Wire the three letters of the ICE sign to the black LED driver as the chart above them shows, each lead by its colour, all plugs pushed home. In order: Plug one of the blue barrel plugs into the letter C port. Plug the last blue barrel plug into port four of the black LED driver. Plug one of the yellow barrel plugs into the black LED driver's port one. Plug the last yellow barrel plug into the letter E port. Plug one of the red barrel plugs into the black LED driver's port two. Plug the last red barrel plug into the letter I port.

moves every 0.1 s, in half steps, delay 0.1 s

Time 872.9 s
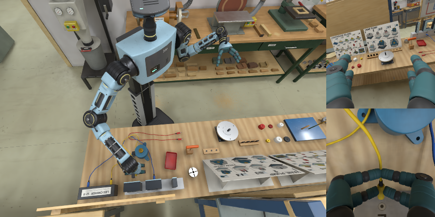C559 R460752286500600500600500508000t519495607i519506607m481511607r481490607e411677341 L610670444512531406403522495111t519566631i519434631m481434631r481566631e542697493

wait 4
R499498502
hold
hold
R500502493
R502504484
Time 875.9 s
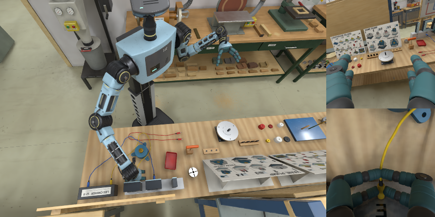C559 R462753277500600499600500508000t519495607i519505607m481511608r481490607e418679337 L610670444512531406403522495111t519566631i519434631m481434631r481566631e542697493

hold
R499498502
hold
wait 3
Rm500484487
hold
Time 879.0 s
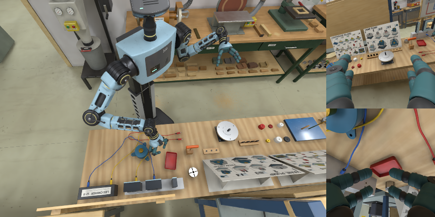C559 R503736318530589467557512581026t519479609i519521609m481521609r481479609e413682345 L610670444512531406403522495111t519566631i519434631m481434631r481566631e542697493

R617512608506426515500
R612518604505434514500
R602524597500446513500
R583530580498460509500
R558534556496472505500
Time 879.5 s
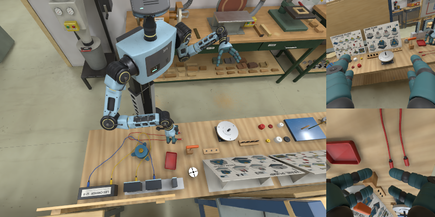C559 R528740341531593483512514598026t519479609i519521609m481521609r481479609e434691345 L611670444512531406403522495111t519566631i519434631m481434631r481566631e542697493

R532528534e535518516
R514518515497492500500e516512512
hold
R499502502500498500500
hold
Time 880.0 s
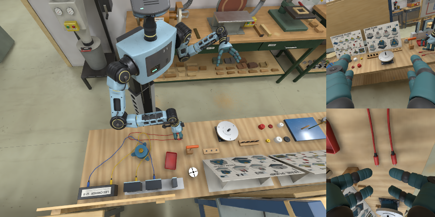C559 R532744345531594484504515599026t519479609i519521609m481521609r481479609e438693347 L610670444512531406403522495111t519566631i519434631m481434631r481566631e542697493

hold
R494512501502500507500
R492526501506498515500
R490538500512498527500
R488542496515496536500
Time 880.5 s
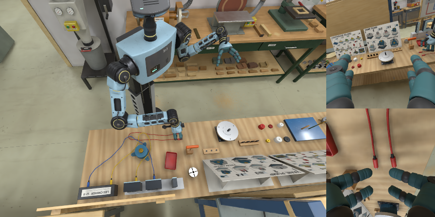C559 R531748345525596487503512599026t519479609i519521609m481521609r481479609e441694347 L610670444512531406403522495111t519566631i519434631m481434631r481566631e542697493

R487544490519496542500
R486546482520496543500
R486548475516496535500
R486550472510498523500
R490544477
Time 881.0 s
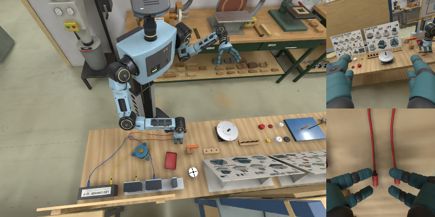C559 R528758342500600499498501600026t519479609i519521609m481521609r481479609e453693346 L611670444512531406403522495111t519566631i519434631m481434631r481566631e542697493

R492536484
R496522492
R497512498500500500500
hold
Rm500500501r500500501
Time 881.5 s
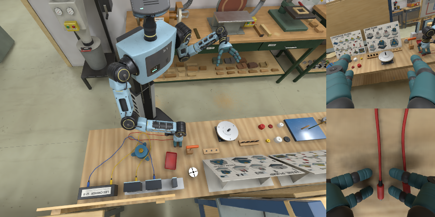C559 R528762340498600500498500600026t519479609i519521609m481521608r481479608e454693346 L610670445512531406403522495111t519566631i519434631m481434631r481566631e542697493

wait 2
Rt500505500i500495500m500496501r500504501
hold
Rt500505500i500495500m500496501r500504501
Rt500505500i500495500m500496501r500504501
Rt500505500i500495500m500496501r500504501
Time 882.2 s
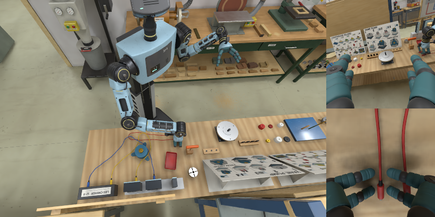C559 R528762340498600500498500600016t519485609i519516609m481517608r481483608e454693346 L611670444512531406403522495111t519566631i519434631m481434631r481566631e542697493

Rt500505500i500495500m500496501r500504501
Rt500505500i500495500m500496501r500504501
Rt500505500i500495500m500496501r500504501
Rt500505500i500495500m500501501r500499501
Rt500505500i500495500
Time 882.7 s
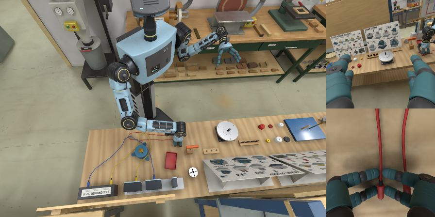C559 R528762340498600500498500600001t519492609i519510609m481513609r481487609e454693346 L610670444512531406403522495111t519566631i519434631m481434631r481566631e542697493

R496504499t500505500i500495500
Rt500503498i500496497m500496498r500504498
Rt500507494i500489491m500488493r500512493
Rt500511490i500483485m500482487r500517487
Rt500512489i500482484m500482486r500517486
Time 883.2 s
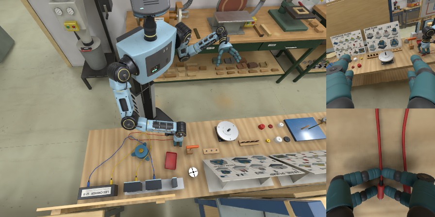C559 R528762339498600500498500600000t519494609i519508609m481512608r481489608e454693346 L611670444512531406403522495111t519566631i519434631m481434631r481566631e542697493

Rm500483486
Rt500510491
hold
Ri500485486
hold
R496498502
R496486509
R488468519498502499500
R460452533495514496500
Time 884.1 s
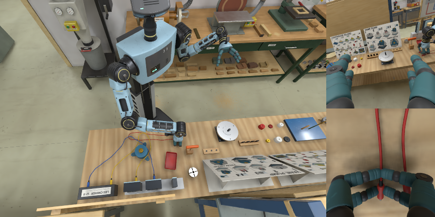C559 R528761341498600500498500600000t519496608i519506608m481511608r481489608e453693346 L611670444512531406403522495111t519566631i519434631m481434631r481566631e542697493

R425442543490528493500
R389444541486544489500
R366450535484556485500e353488519
R356456525484564485500
R356458519486570485500
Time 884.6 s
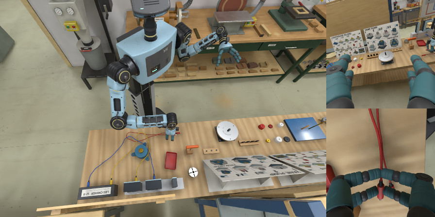C559 R511751347504600492523507597000t519496608i519506608m481511608r481489608e429692348 L610670444512531406403522495111t519566631i519434631m481434631r481566631e542697493

R355460513488572489500
R353462509493572492500
R359462504506568499500
R366464499518562503500
R376466492525556506500e417370470
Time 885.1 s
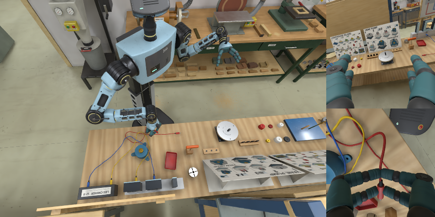C559 R482743349504599486566508575000t519496608i519506608m481511608r481489608e402676349 L610670444512531406403522495111t519566631i519434631m481434631r481566631e542697493

R385470486530550507500e432358467
R393476472524546505500e433384509
R393484452509546502500e426434582
R389492429488544506500e431490638
R386500412465542516500e453528650
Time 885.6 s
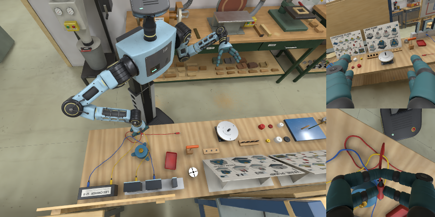C559 R460739345501600500588499548000t519496608i519506607m481511608r481489608e387657357 L610670444512531406403522495111t519566631i519434631m481434631r481566631e542697493

R392506401458538523500e483552632
R399512394462534524500e507566608
R405514386476532519500e525576584
R407516380490528510500e535576556
R410518377502524501500e534560515
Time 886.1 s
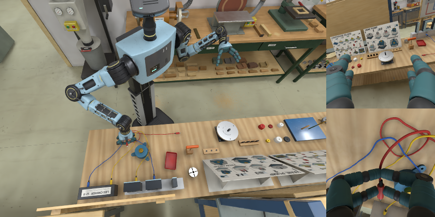C559 R439740324486597481595518524000t519496608i519506607m481511608r481489608e387669378 L610670445512531406403522495111t519566631i519434631m481434631r481566631e542697493

R410520377510522493500e526538475
R412522374515518486500e522520441
R415522371518514483500e523510420
R421524373517512480500
R432526381516510482500
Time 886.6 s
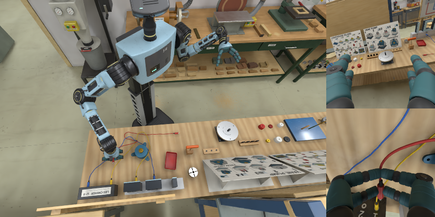C559 R419746296492599494599509512000t519496608i519506607m481511608r481489608e392674367 L610670444512531406403522495111t519566631i519434631m481434631r481566631e542697493

R447528400512506484500
R465528424506504489500
R479520452502502494500
R489512474
hold
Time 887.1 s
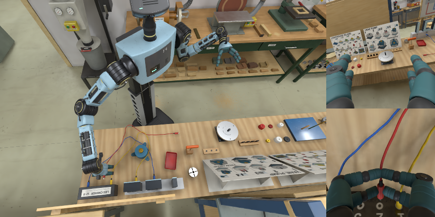C559 R412751282500600500600500509000t519496608i519506607m481511608r481489608e398674354 L610670444512531406403522495111t519566631i519434631m481434631r481566631e542697493

hold
R500498500
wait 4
R502500501
hold
hold
hold
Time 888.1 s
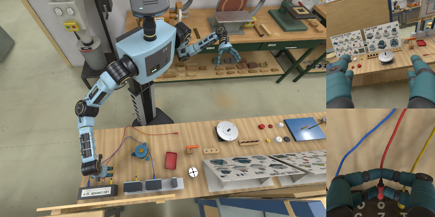C559 R412751281500600500600500509000t519496608i519506607m481511608r481489608e399675353 L610670444512531406403522495111t519566631i519434631m481434631r481566631e542697493

R500504493500498500500
R502508484500494500500
R502508477
R504504475
R501500478
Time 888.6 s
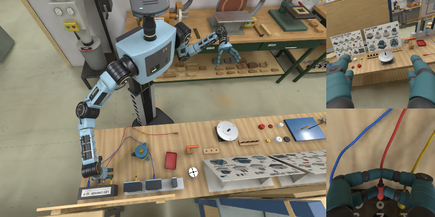C559 R413753277500600500599500511000t519496608i519506607m481511608r481489608e401675350 L610670444512531406403522495111t519566631i519434631m481434631r481566631e542697493

R502498481
R499498484
R501498486
R501498486
R501498486
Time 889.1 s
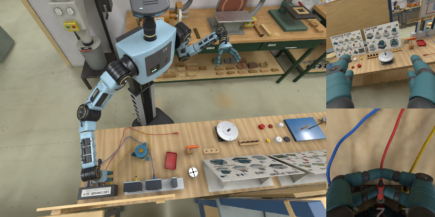C559 R413753274500600500599500511000t519496607i519506607m481511608r481489608e403675347 L610670444512531406403522495111t519566631i519434631m481434631r481566631e542697493

R502498484
R502498481
R502500481
R501500478
hold
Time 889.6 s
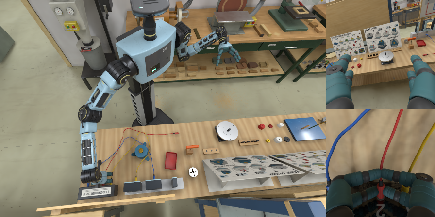C559 R413753272500600500599500511000t519496607i519506607m481511608r481489608e405675344 L610670445512531406403522495111t519566631i519434631m481434631r481566631e542697493

hold
hold
hold
hold
R500498497
R499498504
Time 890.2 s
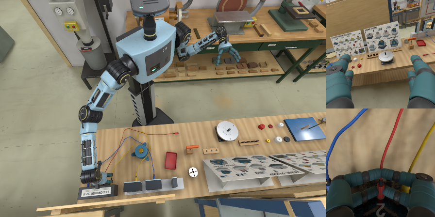C559 R413753272499600499599501511000t519496607i519506607m481511608r481489608e406675344 L610670445512531406403522495111t519566631i519434631m481434631r481566631e542697493

R501500506
hold
hold
R500498503
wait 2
Rt500507493i500487488m500486488r500515488
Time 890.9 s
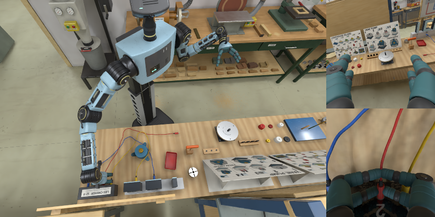C559 R413753272500600500599500511000t519496607i519506607m481511608r481489608e405674345 L610670444512531406403522495111t519566631i519434631m481434631r481566631e542697493

Rt500498498i500497496m500495495r500506495
Rt500489501i500510501m500506500r500494500
Rt500486502i500515502m500510501r500490501
Rt500484502i500517502m500511501r500490501
Rt500492501m500508501
Ri500504500m500503500r500497500
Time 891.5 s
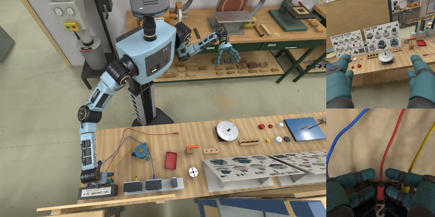C559 R413753273500600500599500511027t519479609i519521609m481521609r481479609e405674345 L610670444512531406403522495111t519566631i519434631m481434631r481566631e542697493

hold
R500488503i500498500m500499500
R500470507
R516448522498494503500i500499500
R542434547493486512500
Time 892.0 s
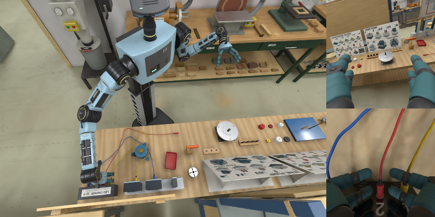C559 R413750273499600500599501511026t519479609i519521609m481521609r481478609e402673347 L610670444512531406403522495111t519566631i519434631m481434631r481566631e542697493

R574434571490476523500
R600442590486468532500
R618454599482462537500
R629464602482456541500
R633472600482452537500
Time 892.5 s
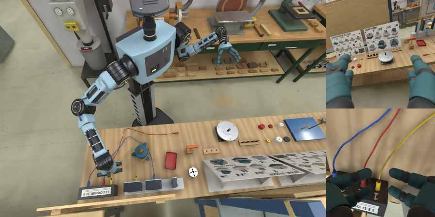C559 R432738289479597487592524531026t519479609i519521609m481521609r481478609e395670354 L610670444512531406403522495111t519566631i519434631m481434631r481566631e542697493

R634476598485450534500
R632482597490446523500e537512458
R631486596497444510500e542526467
R629490595503442502500e546540479
R629492595505442496500
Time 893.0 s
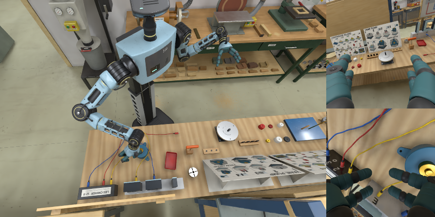C559 R456734306471591471572541556026t519479609i519521609m481521609r481478609e402672346 L610670444512532406403522495111t519566631i519434631m481434631r481566631e542697493

R632496594508440493500
R633500593506440492500
R634504591508440486500
R633506590512438481500
R633510590516438475500
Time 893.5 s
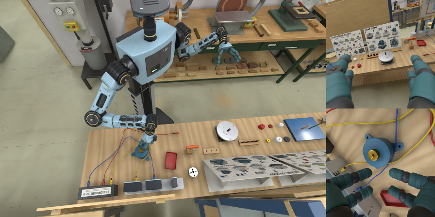C559 R486734326490594467542534584026t519479609i519521609m481521609r481478609e414683345 L610670444512531406403522495111t519566631i519434631m481434631r481566631e542697493

R631512589519440472500e552540514
R631516589518442469500
R631518589518446469500
R626522585518450473500
R615526579514458478500
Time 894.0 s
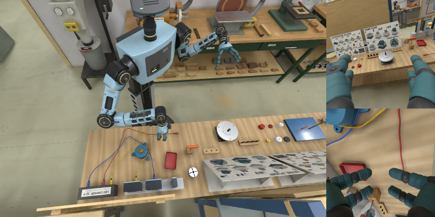C559 R510738342516596478514520597026t519479609i519521609m481521609r481478609e427691348 L610670444512531406403522495111t519566631i519434631m481434631r481566631e542697493

R595530564510466483500
R568532549507476488500
R542528531504484491500
hold
hold
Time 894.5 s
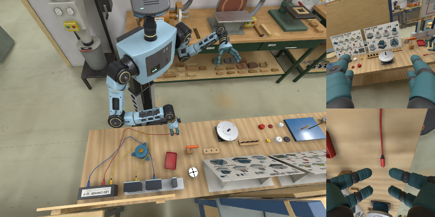C559 R526744353528595488496513599026t519479609i519521609m481521609r481478609e435695350 L611670444512531406403522495111t519566631i519434631m481434631r481566631e542697493

hold
hold
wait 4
R496500499
hold
hold
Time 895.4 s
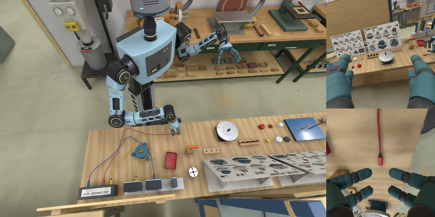C559 R527744353529595489495513599026t519479609i519521609m481521609r481478609e435695350 L611670444512531406403522495111t519566631i519434631m481434631r481566631e542697493

hold
R492510497502500507500
R488522493505500514500
R484536491509500524500
R483542490510500533500
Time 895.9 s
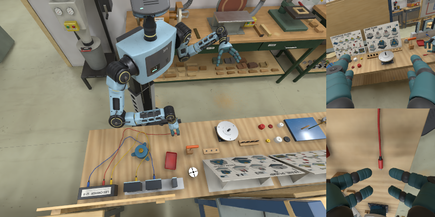C559 R525747352523597491494511599026t519479609i519521609m481521609r481478609e436695350 L610670444512531406403522495111t519566631i519434631m481434631r481566631e542697493

R484548491514500538500
R486550492513500540500
R491552496512498531500
R493552500506498522500
R494546501e522506514
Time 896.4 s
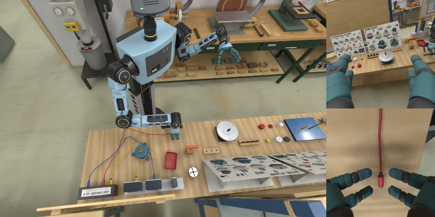C559 R523758351500600499492501600026t519479609i519521609m481521609r481478609e447696350 L611670444512531406403522495111t519566631i519434631m481434631r481566631e542697493

R496536499501500506500
hold
R496510499
Rr500500501
Rm500500501
hold
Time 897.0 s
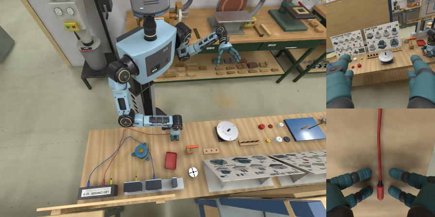C559 R522762351497600500492500600026t519479609i519521609m481521608r481479608e448696352 L611670444512531406403522495111t519566631i519434631m481434631r481566631e542697493

Rr500501501
Rt500505500i500495500m500496501r500504501
hold
Rt500505500i500495500m500496501r500504501
Rt500505500i500495500m500496501r500504501
Rt500505500i500495500m500496501r500504501
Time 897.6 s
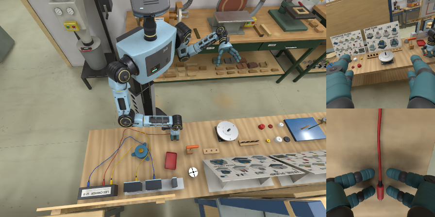C559 R522762351497600500492500600015t519485609i519516609m481516608r481483608e448697352 L610670444512531406403522495111t519566631i519434631m481434631r481566631e542697493

Rt500505500i500495500m500496501r500504501
Rt500505500i500495500m500496501r500504501
Rt500505500i500495500m500496501r500504501
Rt500505500i500495500m500501501r500499501
Rt500505500i500495500
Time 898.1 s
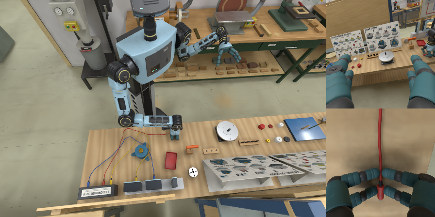C559 R522762351498600500492500600000t519492610i519509609m481513609r481487609e448696352 L610670444512531406403522495111t519566631i519434631m481434631r481566631e542697493

Rt500505500i500495500
Rt500501499i500499499m500499500r500501500
R497504500t500505496i500492494m500492496r500508496
Rt500509492i500486488m500485490r500515490
Rt500512488i500482483m500482485r500518485
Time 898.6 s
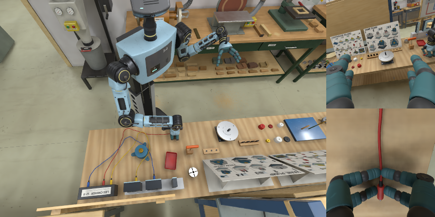C559 R522762351497600500492500600000t519494609i519507609m481511608r481489608e448697352 L611670444512531406403522495111t519566631i519434631m481434631r481566631e542697493

Rt500511490i500483484m500483486r500517486
Rr500516487
Rm500484487
hold
Ri500484486
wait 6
R497484500
R495464496501502498500
R485438484506514489500
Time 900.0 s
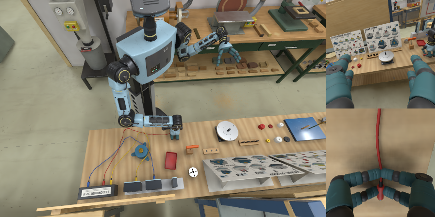C559 R522760351497600500493500600000t519495608i519506608m481511608r481489608e448696351 L611670444512531406403522495111t519566631i519434631m481434631r481566631e542697493

R473424470513528480500
R461426458518540469500
R454436451522546464500
R454448445523550462500
R457454445523552462500e399478514
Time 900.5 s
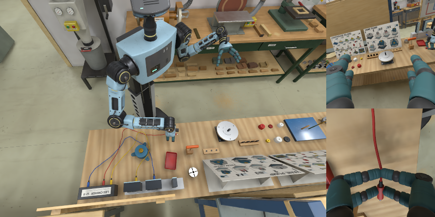C559 R515746342521597510520485597000t519495608i519506608m481511608r481489608e431693349 L610670444512531406403522495111t519566631i519434631m481434631r481566631e542697493

R459456442521554466500
R461458438520558470500
R466462432518560479500
R472470424520564487500
R485484416520564493500
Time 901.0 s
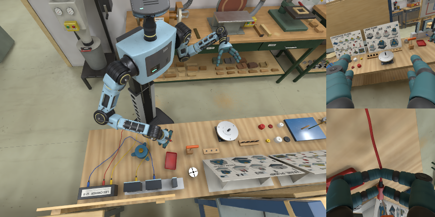C559 R510739330540591511549469581000t519495607i519506608m481511608r481489608e416689353 L610670444512531406403522495111t519566631i519434631m481434631r481566631e542697493

R499498412521566496500
R512510411519564504500
R518518413516562515500
R521522416512558527500e584518471
R520524420510554537500e598510463
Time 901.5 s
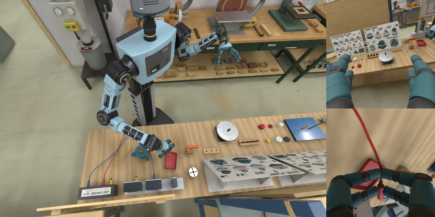C559 R512742311537593505582465544000t519495607i519506608m481511608r481489608e425692350 L610670444512531406403522495111t519566631i519434631m481434631r481566631e542697493

R519526422506550545500
R519528422503548550500
R518532423501544548500
R517534428499538544500
R512532441499528534500
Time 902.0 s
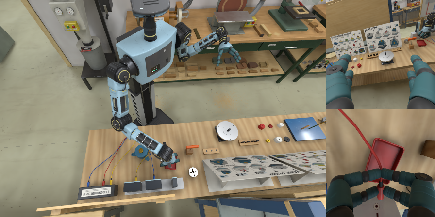C559 R515749295508600501599492515000t519495607i519506608m481511608r481489608e448690341 L610670444512531406403522495111t519566631i519434631m481434631r481566631e542697493

R508528456498518523500
R502518474
R500510487496504505500
hold
hold
